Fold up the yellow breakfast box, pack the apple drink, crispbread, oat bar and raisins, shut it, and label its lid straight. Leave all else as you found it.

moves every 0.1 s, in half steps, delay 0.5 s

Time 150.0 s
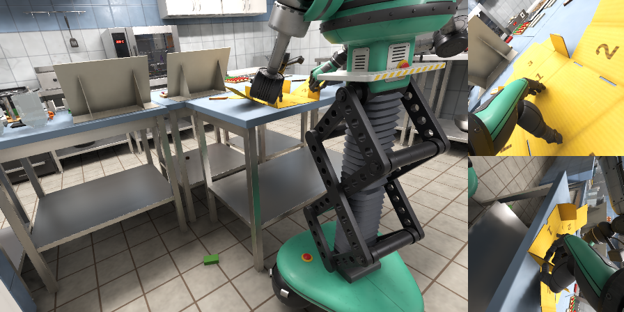C524 R591558538492579560405513470000t518536607i519553609m506543575r490540566l478539559e698515497 L546566555500600503522503402096t515513622i521394624m504392625r488393621l472396602e525534451

R485476521475502491500m500500497r500500497l500500498
R485474530470500487500m500500497r500500497l500500498
R484472537466500486500t501511494m500500497r500500497l500500498 Lm500504501
R482474543465500484500
R480476545463500484500i501490493m500500497r500501497l500501498
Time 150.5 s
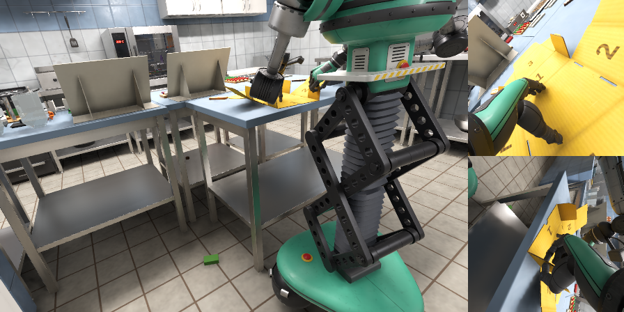C524 R590558538493581558405513470000t518537606i520553608m506544571r490540563l479540557e696516500 L546566555500600503522503403096t515513622i521394624m504393625r488393621l472396602e525534451

R480482547463500484500 Lt500496501
R479488551457502482500
R478494553451502479500m500500497r499501499l500501498
R478502553447502478500 Lt499497500
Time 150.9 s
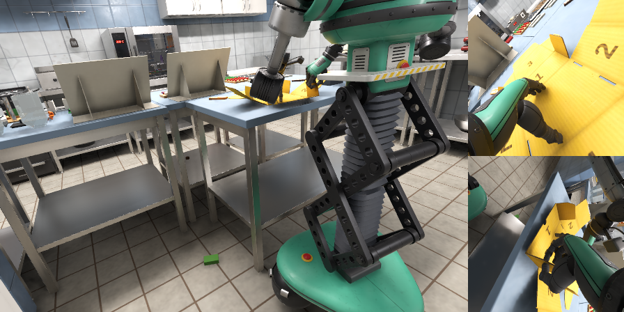C524 R588554542500592540407515468000t518536606i520551608m506545568r490540559l479540554e686518509 L546566555500600503522503403096t516512622i521394624m504393625r488393621l472396602e525534451

R479510551445500478500
R480516547447500478500i502490494m500500499r500502499
R482522543449500479500 Lm501504500
R483526539457502480500 Lt498497501
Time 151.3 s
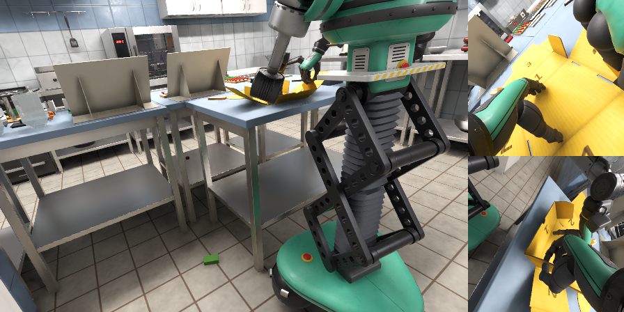C524 R585551550512598513408516463000t518536606i520551607m506545566r490541557l478541552e670517520 L546566555500600503522503403096t517511623i521394624m504393625r488393621l472396602e525534451

R486530536470500485500
R488530528484500490500
R495522515493500494500 Lm501502501
hold
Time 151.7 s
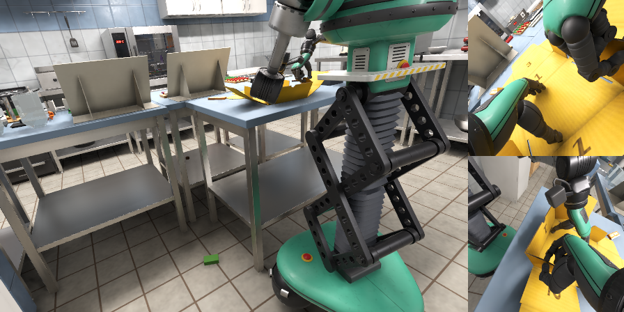C524 R581552557526594478411514457000t518536606i519551607m506545563r490543556l478542551e649511529 L546566555500600503522503403096t516511622i521394624m504393625r488393621l472396602e525534451

Lm500501501
Lt497496500
Lm500501501
hold
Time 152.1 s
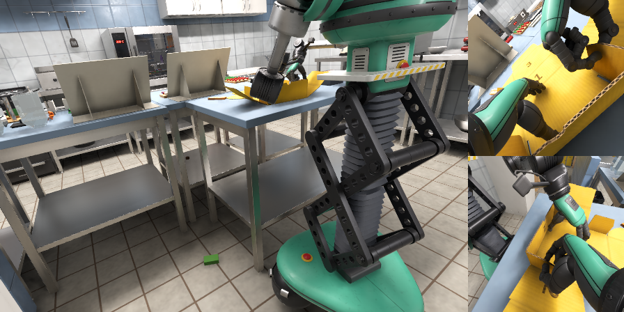C524 R579555563533586460412513455000t517536606i519551607m506545563r490543556l478542550e633503532 L546566555500600503523503403096t516512622i521394624m504395625r488393621l472396602e525534451

Rt502512494i502491495 Lt497497501m501501501
hold
hold
hold
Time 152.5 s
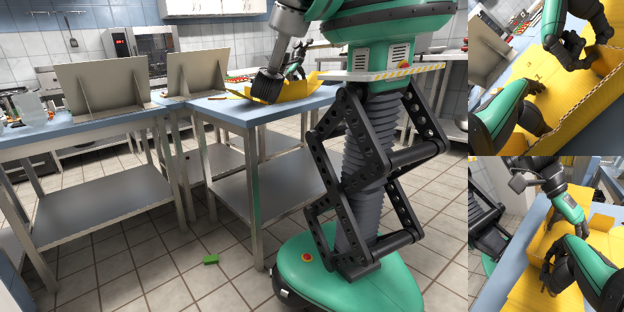C524 R579555563533586460412513455000t517536606i519551607m506545563r490543556l478542550e633503532 L546566555500600503523503403096t516511622i521394624m504394625r488393621l472396602e525534451

Lm501500500
hold
Lm500499500
Lt497496500
Lt496496500
hold
Lm501499500
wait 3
Lt496497501
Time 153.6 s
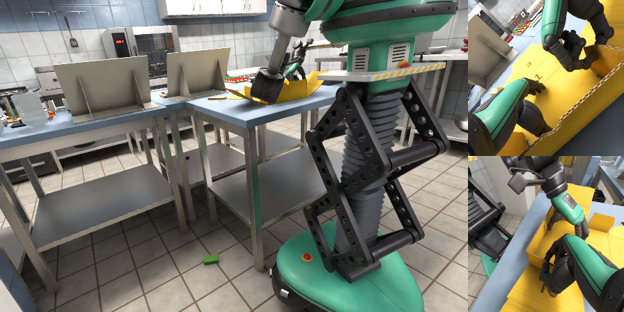C524 R579555563533586461412513455000t517536606i519551607m506545563r490543556l478542550e633503532 L546566555500600503523503403096t515511622i521394624m504394625r488393621l472396602e525534451

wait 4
Rt503512494i502492496
Lm501499500
R499514504
R498516508
R498516508 L497490497
L497454497502500502500
L498416502504498501500t498499500e484486519
L502402502t502503500m499501500e473474531
L500402500500498500500t503504500e471470537
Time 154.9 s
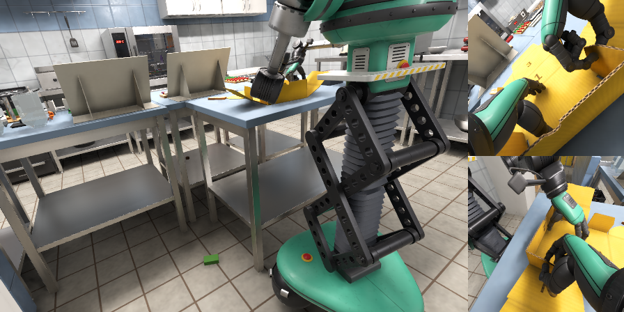C524 R579555563533586460412513455000t519536605i519551607m506545563r490543556l478542550e632502532 L546566555500600503523503403096t515510623i521394624m504393625r488393621l472396602e525534451

L502404498500498500500e483472539
L512432484496498499500t502504499
L526470467492498498500
R502512500 L535500452490500498500
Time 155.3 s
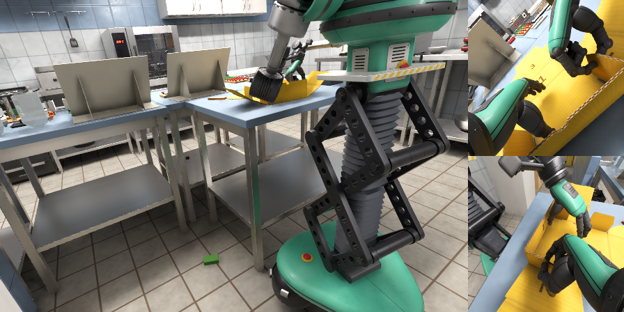C524 R578556564533586461412513454000t520536605i519551607m506545563r490543556l478542550e631501532 L546556555499600504524504403096t512508623i521394624m505393625r488393621l472396602e522532455

L538508449490500498500
Rt499512494i502491495 L527536463490500498500
L513572487
L502602502496500499500
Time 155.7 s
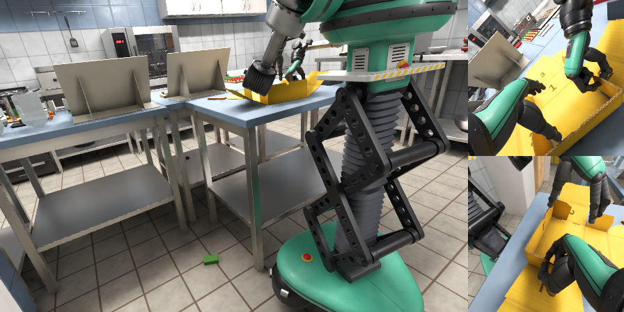C524 R578556564533586461412513454000t520536605i519551607m506545563r490543556l478542550e631501532 L547540553500600503525503403096t515512623i521394624m504394625r488393621l472395602e520529459

L498608508496500499500
L498596510
L495580511
L496550509
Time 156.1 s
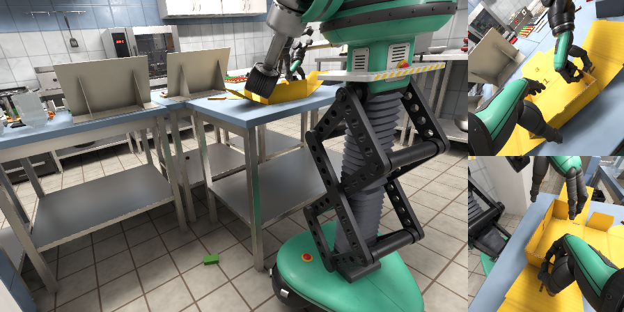C524 R578556564533586461412513455000t520537605i519551607m506545563r490543556l478542550e631501532 L554544544501600497526497403096t515513623i521394624m504394625r488393621l472395602e522532454

L497524503
Rt498511495i502490495 Lm500497501
Lm500496501
hold
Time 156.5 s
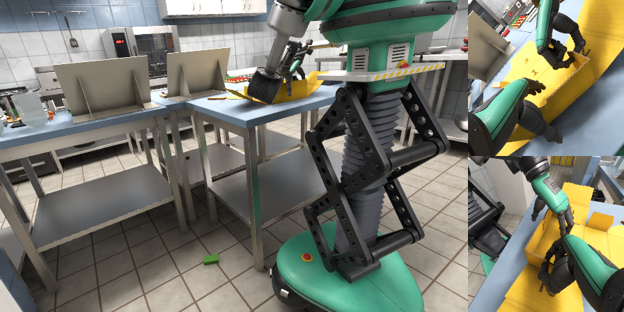C524 R578556564533586461412513454000t520536605i519551607m506545563r490543556l478542550e631501532 L554564545501600494525494403096t515513623i521394624m504394625r488393621l472395602e524535449

Lm500495501
Lt500499500m500494501
Rt499510495i502491495
Rt499505498i501496498 Lm500493501
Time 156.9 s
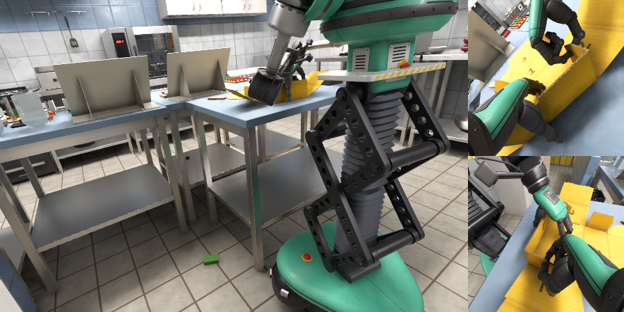C524 R578556564533586461412513455000t520537605i519551607m506545563r490543556l478542550e631501532 L553566546500600498525498403096t515513623i521394624m504396624r488393621l472395602e523535448

Rt500499500i500500501
Rt500499500i500501500 Lm500492501
Rt500498500i499502500 Lt500501500
Rt500497501i499503500 Lm500491501
Rt500496500i499504500
Rt499490501i499512500m500500503r500498504l500498504
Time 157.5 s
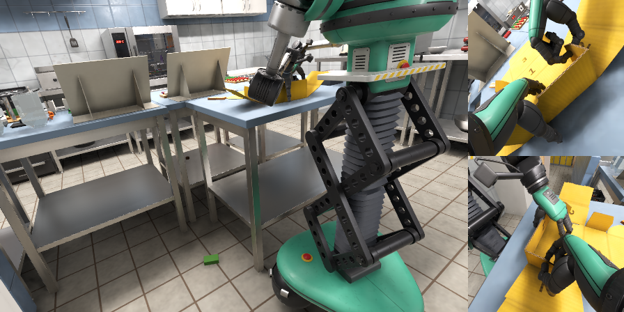C524 R578556564533586461412513455000t520536605i519551607m506545563r490543556l478542550e631501532 L554566545500600499526499403096t515512623i521394624m504396625r488393621l472395602e523535448

Rt497488501i498513500m500499509r500499503l500499503 Lt500499500m501493500
Rt498492500m500500507r500498506l501498505 Lm501497500
Rt498499500m500500506r500499504l501499502 Lm501500500
Rt500504500m500499504r500500504l500500502 Lm501503501
